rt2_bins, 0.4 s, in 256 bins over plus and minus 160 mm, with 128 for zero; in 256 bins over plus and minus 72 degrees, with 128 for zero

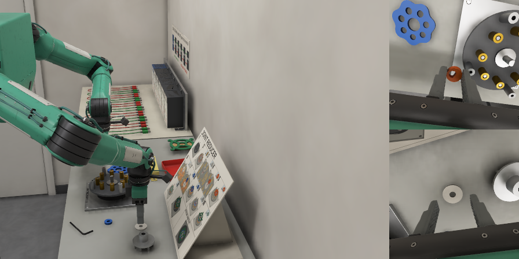R 519 -164 50, -1 0 -100, 3 -100 0, 53. L 362 150 108, 0 0 -100, 12 -99 0, 25. Base. Camera 610 -1414 843, 6 93 -37, 100 -6 1

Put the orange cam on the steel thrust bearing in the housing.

0 128 128 128 128 128 128 133 153 68 128 128 128 166 255 128 128 128
